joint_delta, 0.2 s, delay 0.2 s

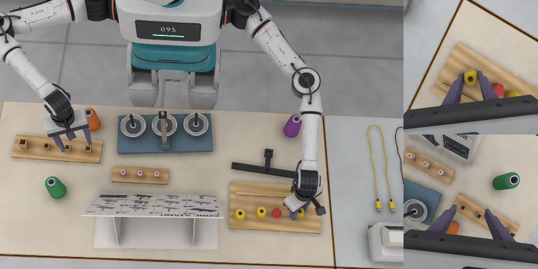R joints 106 65 -112 114 -89 76 -152, 432 -303 128, 8 3 -100, 33 -94 0, 80. L joints 83 43 -104 45 -86 67 -139, 604 473 23, 11 9 -99, 62 -79 0, 39. Torso joints 355. Base. Camera 1084 93 1677, -42 2 -91, -4 100 4

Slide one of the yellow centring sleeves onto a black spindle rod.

R500501500501499499500500 L528519486547497512526492 B500500500
